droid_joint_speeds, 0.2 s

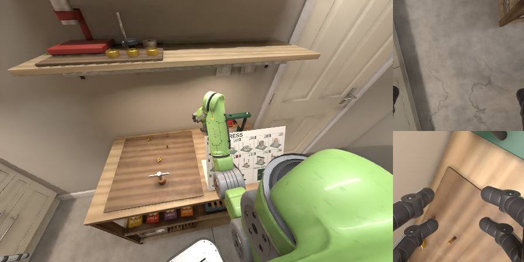R joints 16 -1 65 72 136 132 -73, 597 -329 1067, 52 -9 -85, -84 -22 -50, 46, tips 19 -31 147, 18 31 147, -18 30 147, -18 -31 146. L joints 50 -4 60 66 135 141 139, 421 539 956, 27 6 -96, -49 -85 -19, 126, tips 18 74 147, 18 -74 147, -18 -74 147, -18 74 147. Torso joints 708. Base. Head -28 44. Camera 105 -38 1559, 63 -34 -70, -47 -88 0

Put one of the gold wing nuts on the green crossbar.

[-0.61, -0.22, 0.03, 0.10, -0.15, -0.11, -0.22, 0.64, 0.000, 0.000, 0.000, 0.000, 0.000, 0.000, 0.000, 0.000, 0.000, 0.000, 0.000, 0.000, 0.00, 0.00, 0.00, 0.00, 0.00, 0.00, 0.00, 0.00, 0.000, 0.000, 0.000, 0.000, 0.000, 0.000, 0.000, 0.000, 0.000, 0.000, 0.000, 0.000, 0.000, 0.000, 0.000, 0.00, 0.00, 0.00]
